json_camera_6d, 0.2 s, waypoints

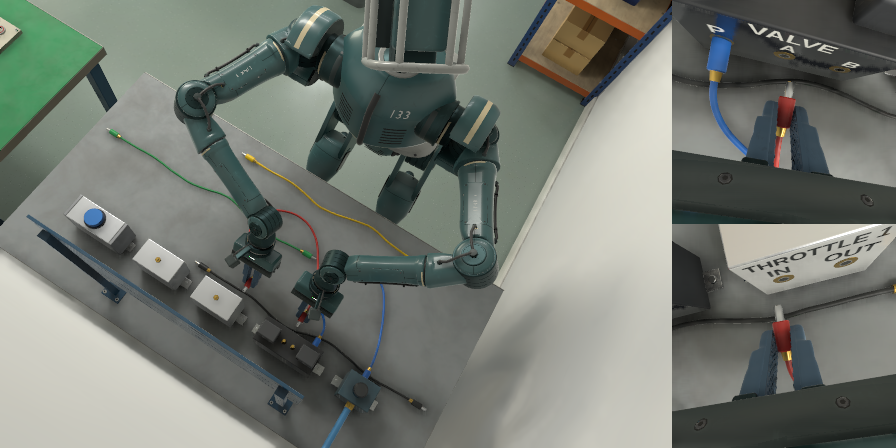R -213 140 1358, -26 69 68, -85 -50 17, 14. L -78 224 1342, -37 62 69, -84 -55 5, 14. Base. Camera 1392, 9 -34 -94
{"right": {"position": [-0.213, 0.140, 1.358], "rotation": [-0.453, 0.531, -0.716, -0.852, -0.495, 0.172], "gripper": 0.014}, "left": {"position": [-0.078, 0.224, 1.342], "rotation": [-0.409, 0.561, -0.719, -0.835, -0.548, 0.048], "gripper": 0.014}, "base": [0.000, 0.000, 0.000]}

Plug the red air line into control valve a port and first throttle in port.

{"right": {"position": [-0.224, 0.141, 1.357], "rotation": [-0.457, 0.534, -0.711, -0.852, -0.493, 0.177], "gripper": 0.000}, "left": {"position": [-0.076, 0.233, 1.339], "rotation": [-0.409, 0.566, -0.716, -0.834, -0.550, 0.041], "gripper": 0.000}, "base": [0.000, 0.000, 0.000]}
